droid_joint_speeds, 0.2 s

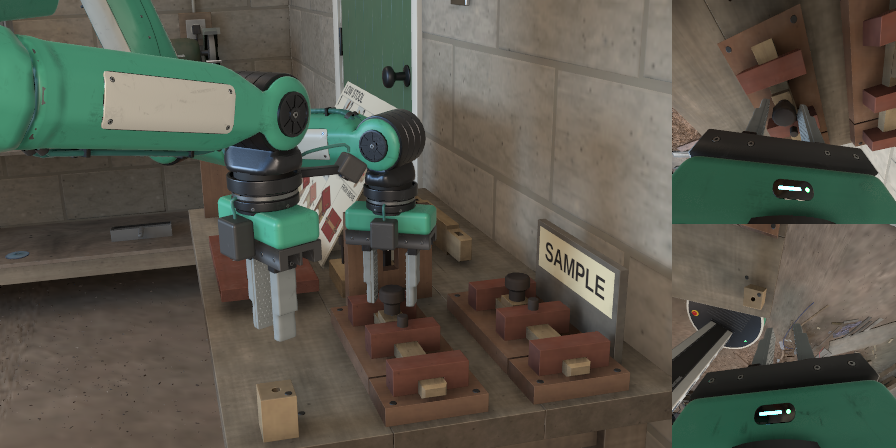R joints 51 44 -83 106 -123 78 16, 486 -196 167, 0 1 -100, 74 -67 0, 28. L joints 19 -1 -23 77 7 -95 106, 565 92 81, 0 0 -100, 99 -12 0, 42. Torso joints 871. Base. Camera 698 -900 495, -19 93 -30, 98 19 -4

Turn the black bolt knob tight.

[0.00, 0.00, 0.00, 0.00, 0.00, 0.00, 0.00, 0.75, -0.05, -0.14, 0.20, -0.01, -0.20, -0.02, 0.61, 0.98, 0.000, 0.000, 0.000, 0.00]
